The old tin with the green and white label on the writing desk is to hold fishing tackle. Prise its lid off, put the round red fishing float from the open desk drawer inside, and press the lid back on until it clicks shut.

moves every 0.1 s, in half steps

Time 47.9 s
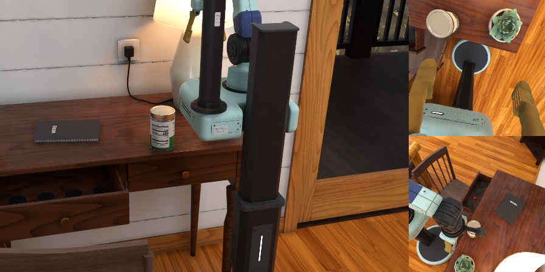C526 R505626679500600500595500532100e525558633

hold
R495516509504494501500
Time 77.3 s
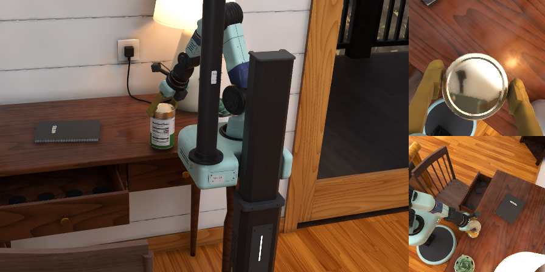C526 R473683676464586536571500571084e518594631

hold
hold
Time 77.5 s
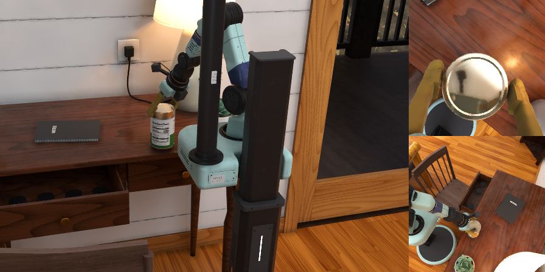C526 R473683676464586537571500571084e518594631

hold
R500506500
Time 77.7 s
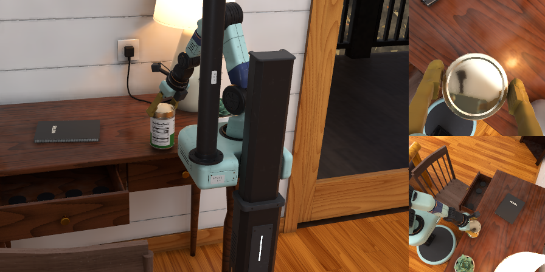C526 R473683676464586537571500571084e518594631

R501514498500500500516
hold
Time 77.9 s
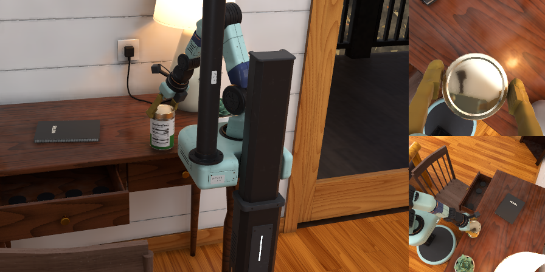C526 R472684676464586537571500571084e517594632

hold
R500500500
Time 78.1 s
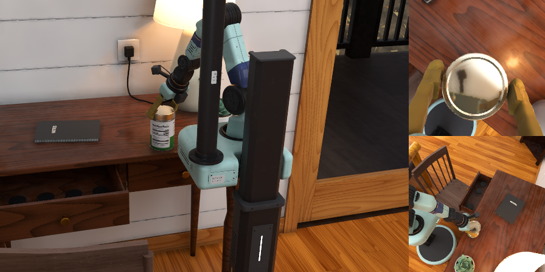C526 R473685676464586537571500571084e517594632

hold
hold
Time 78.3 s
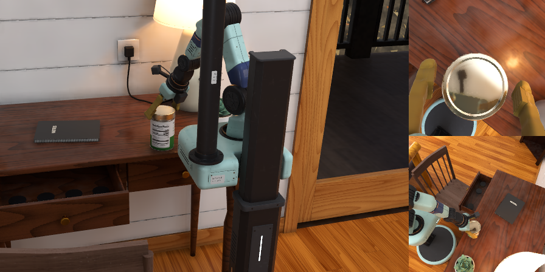C526 R473685676463586537571500571100e517594632

R500494500
R502470501
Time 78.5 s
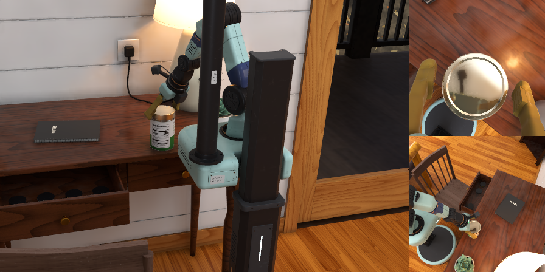C526 R473685676463586536571500571100e517594632

R505442497
R512418489499500497500
